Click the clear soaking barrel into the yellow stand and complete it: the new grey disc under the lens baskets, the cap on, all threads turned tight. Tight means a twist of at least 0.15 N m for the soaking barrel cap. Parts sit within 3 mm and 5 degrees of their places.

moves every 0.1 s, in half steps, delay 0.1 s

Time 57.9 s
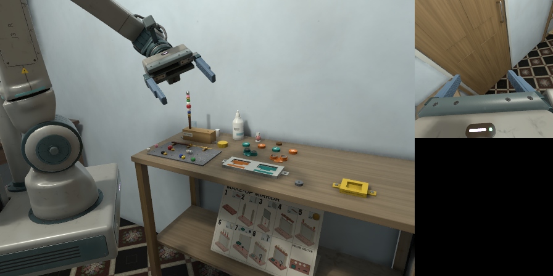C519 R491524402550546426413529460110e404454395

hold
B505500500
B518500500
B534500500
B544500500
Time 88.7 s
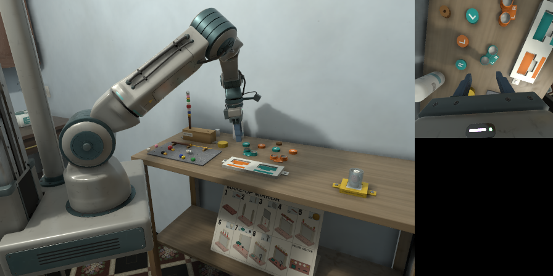C519 R525592513509600499486500401057e505498434

R436506569502500511500
R452506553
R475502528
R490500510
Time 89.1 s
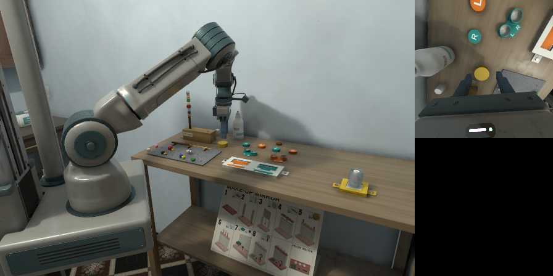C519 R512594527500600500486500401057e504504445

hold
hold
R499520498
R499538498
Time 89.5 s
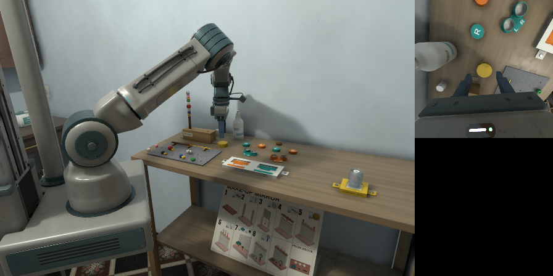C519 R511594528500600500486500401057e503504446

R499542498
R499534498
R499528498
R500526500
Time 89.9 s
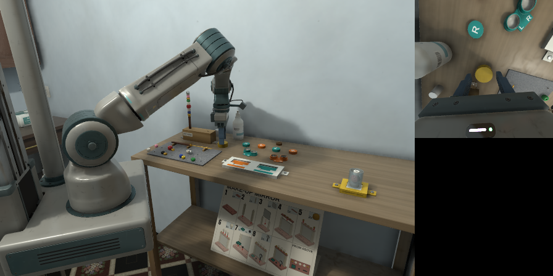C519 R510601528500600500486500401057e504507447

R500516500
hold
hold
hold
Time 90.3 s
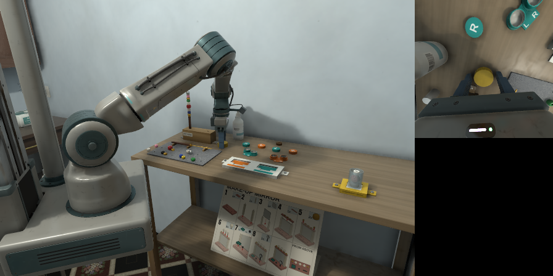C519 R510605528500600500486500401057e505509448

R502500499500500500460
R500500500500500500460
R500500500500500500460
R500500500500500500490
R502494496500500500490
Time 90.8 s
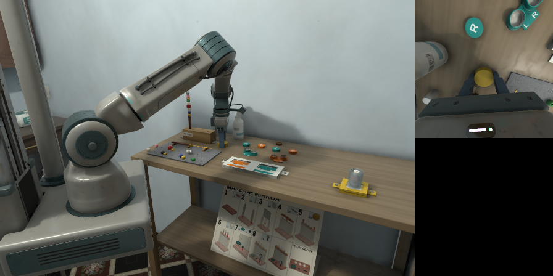C519 R510605528500600500486500401042e505509448

R511470487500500500490e505488481
R522444471
R542438448500496500500
R556446429500492500500
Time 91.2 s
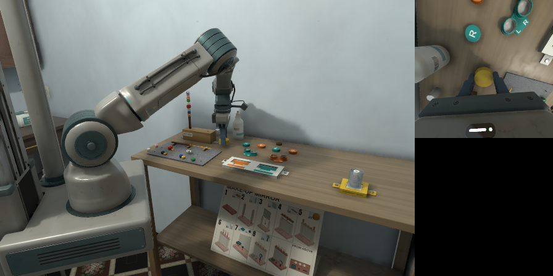C519 R513599525500600500486500401042e505506444

R568458417500490500500
R572470412498488501500
R572478412498488501500e519490422
R573484411500488500500
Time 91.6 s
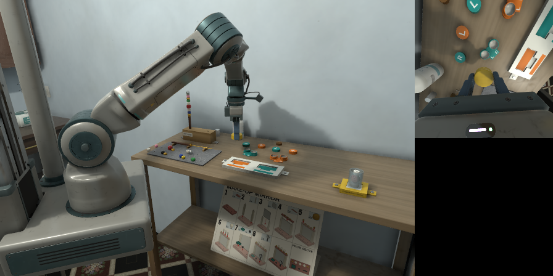C519 R526590509500600500493500400042e508499429

R576488412500488500500
R577490414500488500500
R579492417500490500500
R581492416500492500500
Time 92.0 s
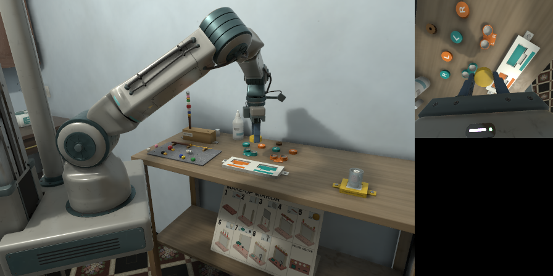C519 R542587490500600500502500400042e511498413

R582494418
R582494418500496500500e514522453
R583496420e514526457
R585496419e514526464
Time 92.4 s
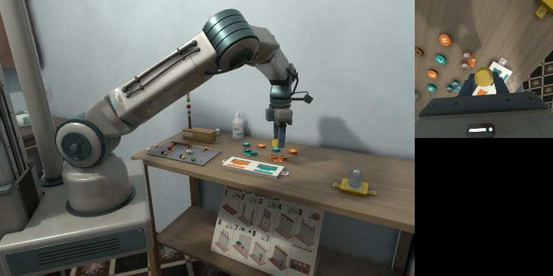C519 R559585473500600500506500400042e514501402

R584496421e513526471
R584496421e514528476
R585496419e514532480
R585496419e515536487
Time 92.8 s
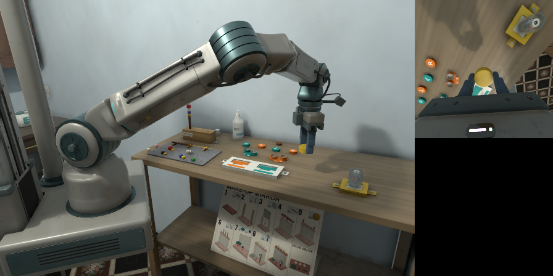C519 R577584456500600501507501400042e516507395

R583496420e518540494
R579496422e519544501
R569496432497500499500
R554498446
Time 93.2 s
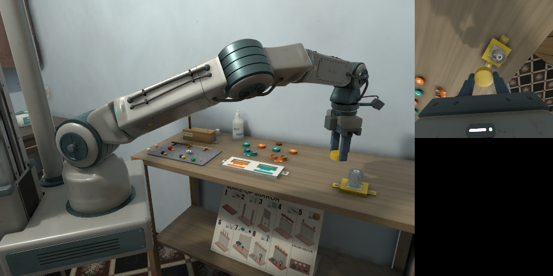C519 R595583439499600501507501400042e520516393

R531498470
hold
hold
hold
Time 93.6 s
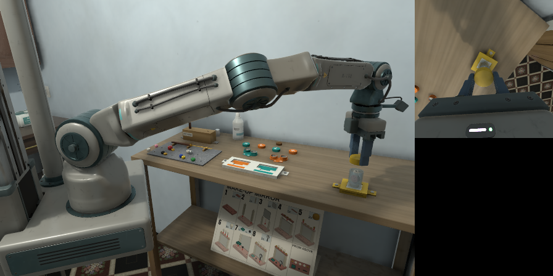C519 R602583431500600500507500400042e522521396

R497514499
R497528499
R497528499
R498518501
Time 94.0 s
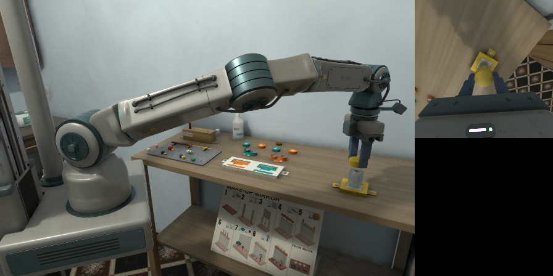C519 R602586431500600500507500400042e522522395

hold
R500502500
hold
hold
R502502499
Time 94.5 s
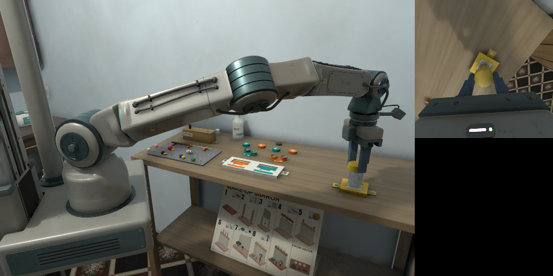C519 R602588431500600500507500400042e522522395

R502506499
R502510499
R499510498
hold
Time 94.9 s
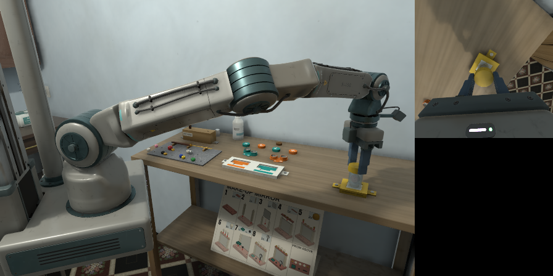C519 R602590431500600500507500400042e523523395

hold
hold
R500506500
R500512500500508500500
R500512500500544500500
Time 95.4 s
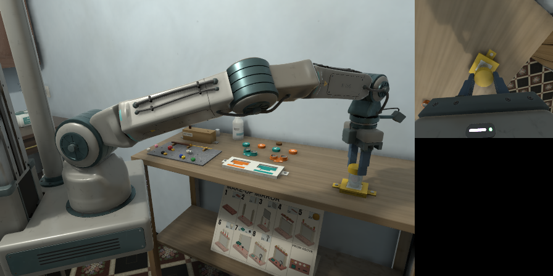C519 R602591431500600500507500400042e523523395

R500508500500584500500
R500508500500606500500
R500508500500610500500e498494504
R500508500500610500500e499496503
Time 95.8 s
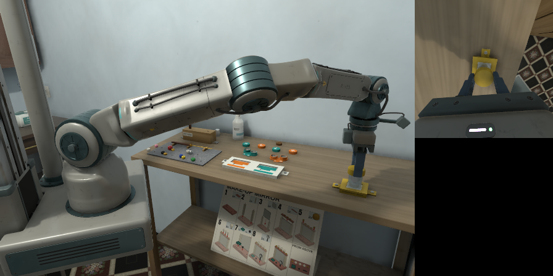C519 R602592431500600500458500409042e522522396

R500508500500610500500e500494507
R500508500500612500500e499492510
R500508500498612501500e497494511
R500508500498610501500e497494511
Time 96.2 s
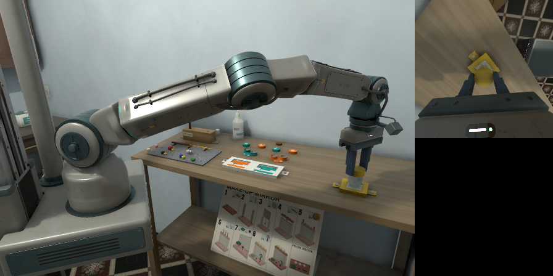C519 R602592431500600500406500467042e522520397

R500508500500610500500e499494510
R500506500500612500500
R502506499498612501500
R502506499498610501500
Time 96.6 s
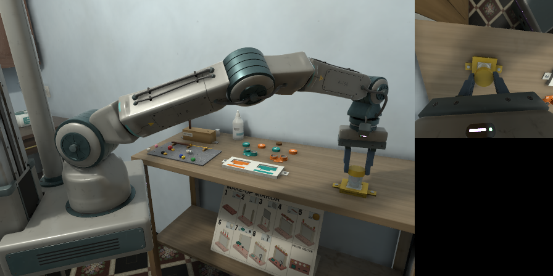C519 R602592431500600500410500544042e521519400

R502506499500610500500
R502506499499612498500
R501506497499612498500
R501506497500610500500e500496507
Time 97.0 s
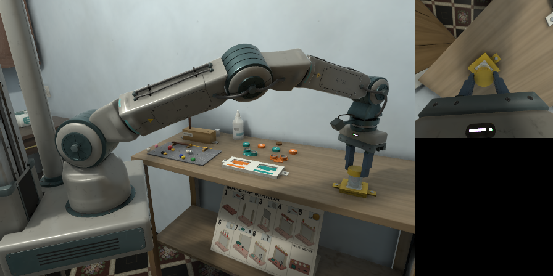C519 R602592431500600500469500595042e521517403

R501506497500610500500
R501506497500612500500
R501506497498612501500
R501506497498610501500
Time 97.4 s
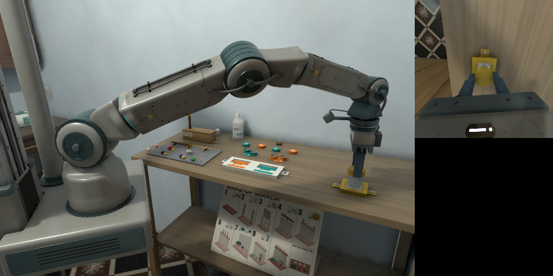C519 R602592431500600501546499589042e520515405

R501506497499610498500
R501506497499612498500
R501506497500612500500e498498513
R501506497498612501500
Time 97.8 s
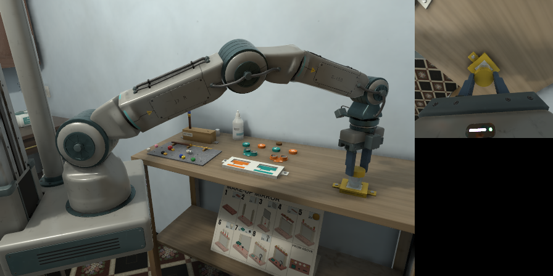C519 R602592431500600500596500529042e519514409

R501506497498610501500
R499506498499610498500
R499506498499604498500
R501506497500568500500
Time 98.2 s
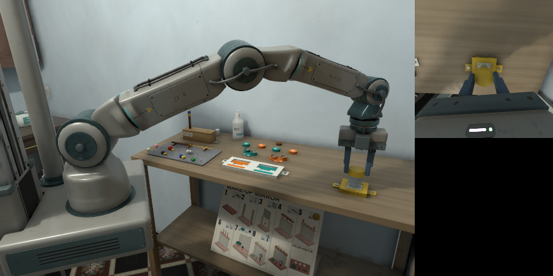C519 R602592431500600500588500452042e519513413

hold
R501506497498506501500
hold
hold
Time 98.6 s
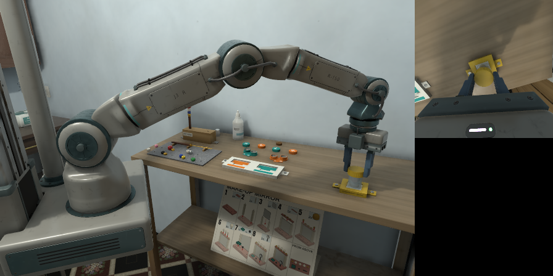C519 R602592431500600500569500428042e519513414

R501502497500500500511
R501500497500492500500
R499500498500458500500e502500487
R500498500500420500500
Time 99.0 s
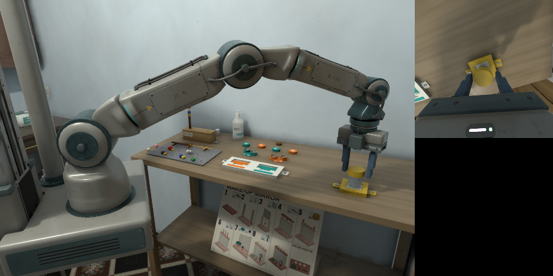C519 R602593431500600500571500429053e519513414

R500498500500400500500
R500500500500396500500
R498500501500396500500
R500500500500396500500
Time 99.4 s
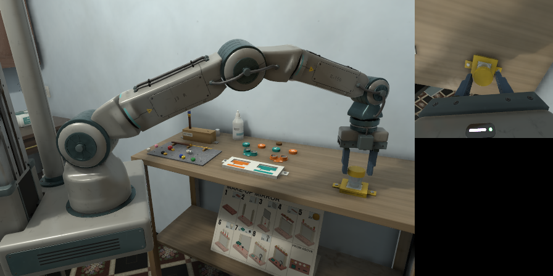C519 R602592431500600500599500487053e519513411

R500500500500396500500
R500500500498396501500e507510480
R500500500498396501500
R502500499501396502500
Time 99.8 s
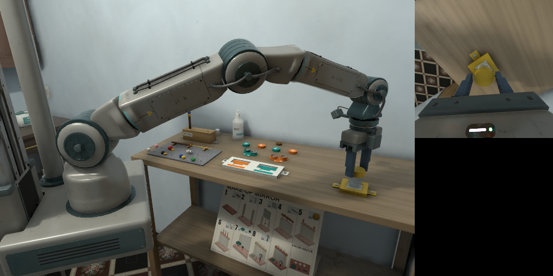C519 R602592431500600500581500559053e520514407

R500500500501396502500
R500500500500396500500
R500500500500396500500
R500500500501396502500
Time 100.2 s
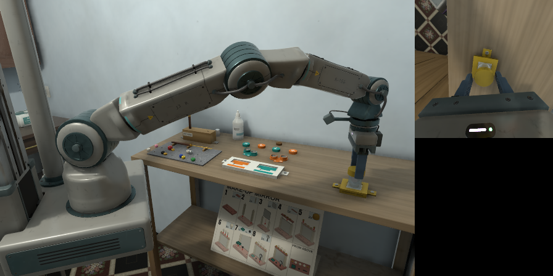C519 R602592431500600500518500598053e520516404

R500502500501396502500
R500500500500394500500
R498500501500394500500e502508483
R498500501500396500500
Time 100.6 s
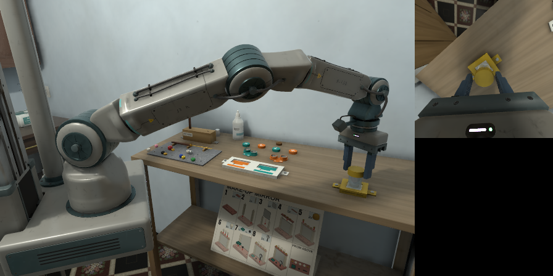C519 R602592431500600500445500583053e521517402

R500502500500396500500
R500498500500396500500
R500500500500396500500
R500500500500404500500
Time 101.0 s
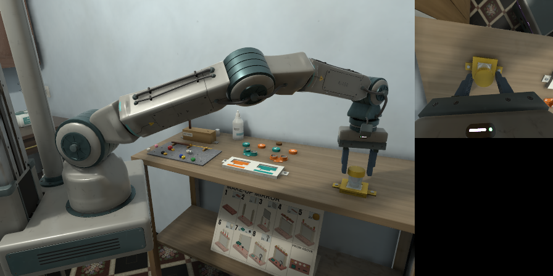C519 R602592431500600500403500522053e522519399

R500500500500438500500
R500500500500476500500
hold
hold
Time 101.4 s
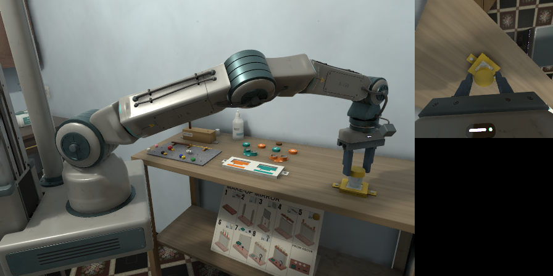C519 R602592431500600500403500476053e522520398

R500500500500500500492
hold
hold
R500500500500500500492
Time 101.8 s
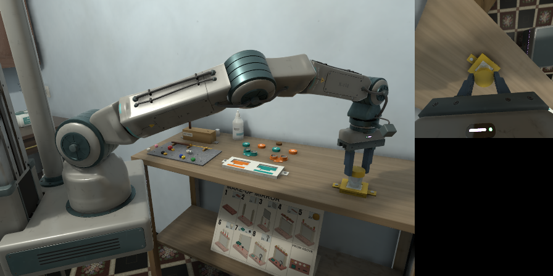C519 R602592431500600500403500476045e522520398

hold
hold
R500500500500508500500
R500502500500546500492e500502500
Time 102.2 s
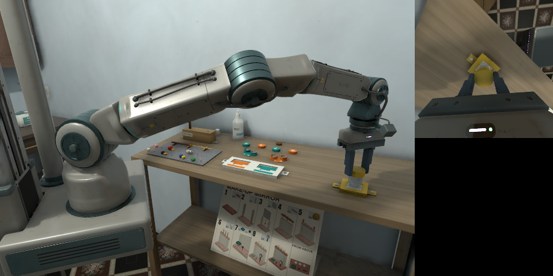C519 R602592431500600500403500476042e522520398

R500504500500588500500
R500504500500610500500
R500504500500612500500
R500504500500612500500
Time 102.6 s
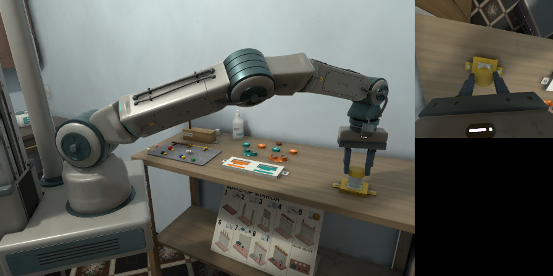C519 R602592431500600500407500538042e522519399

R500504500500614500500
R500504500499614498500e498492508
R500504500499614498500
R500504500500614500500
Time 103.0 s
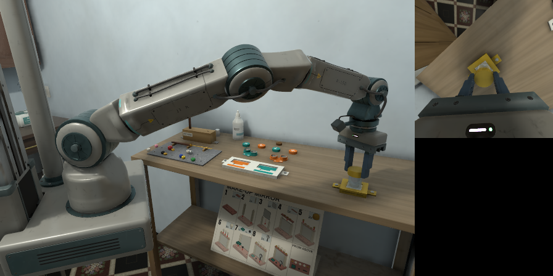C519 R602593431500600500464500593042e521517402

R502504499500614500500
R502504499499612498500
R502504499499612498500
R502504499500614500500
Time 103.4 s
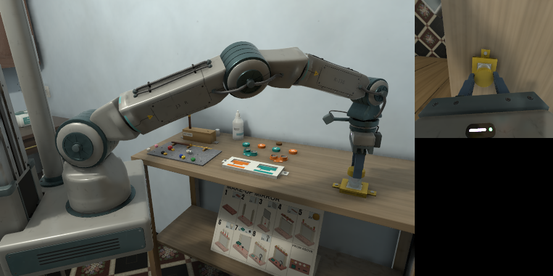C519 R602593431500600500544500590042e520516405

R499504498499614498500e500494512
R499504498499614498500
R499504498500614500500
R499504498498612501500
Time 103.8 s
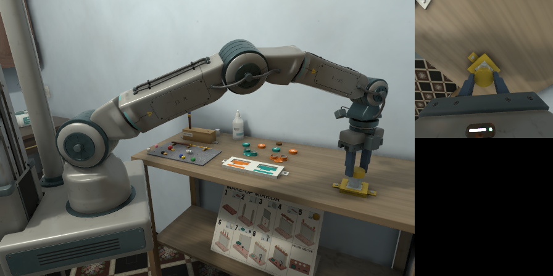C519 R602593431500600501596499528042e520514408

R499504498498612501500
R499504498498614501500
R499504498498606501500
R499502498498568501500
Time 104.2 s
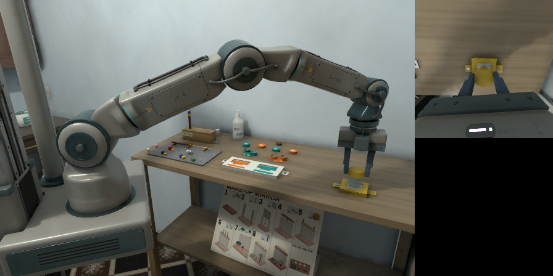C519 R602593432500600501587500450043e519513412

R499502498498530501500
R500502500499510498500
hold
hold
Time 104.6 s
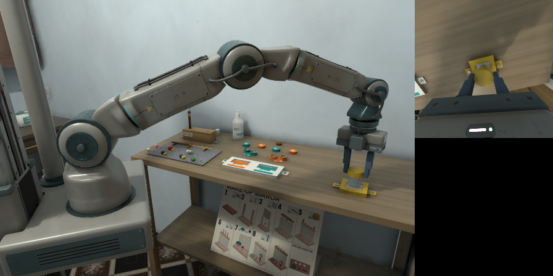C519 R602593431500600500576500435042e519513414

R500502500500506500528
R500496500
R497472499
R493446500e489468493
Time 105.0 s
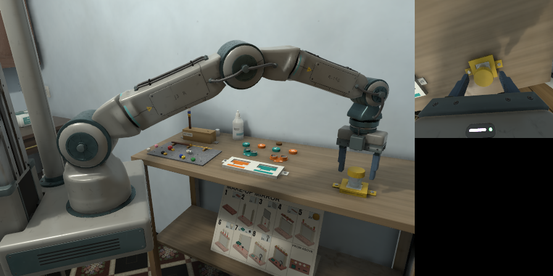C519 R602593431500600500574500433070e519513414

R480424498e477448488
R469416495
R462428494
R464448493
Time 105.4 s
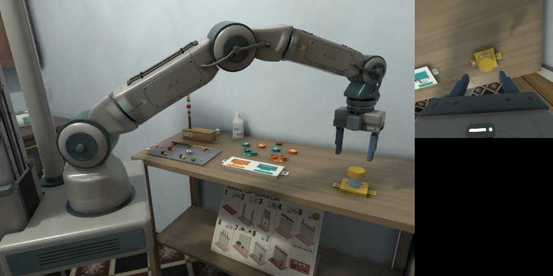C519 R597577431500600500574500433070e514503412

R478474494
hold
hold
hold
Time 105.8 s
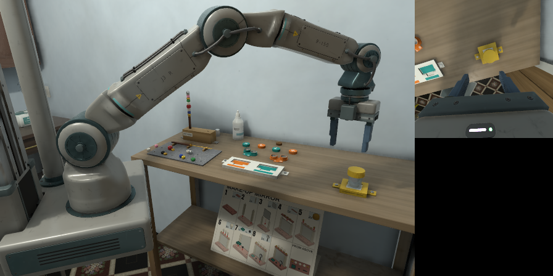C519 R593572430500600500574500433070e509495411

hold
hold
hold
hold
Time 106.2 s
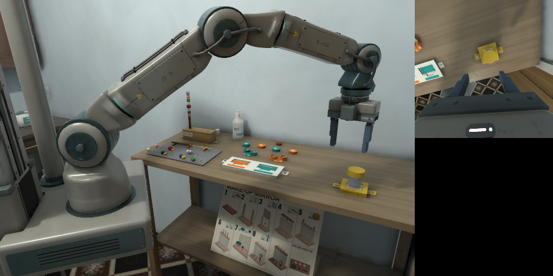C519 R593572430500600500574500433070e509495411

hold
hold
hold
hold
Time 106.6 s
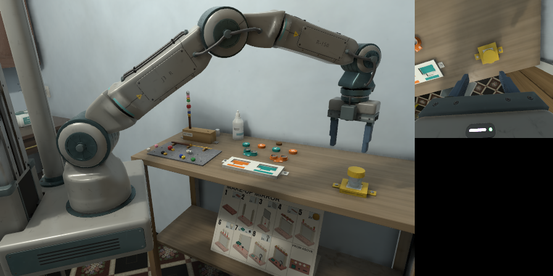C519 R593572430500600500574500433070e509496411

done
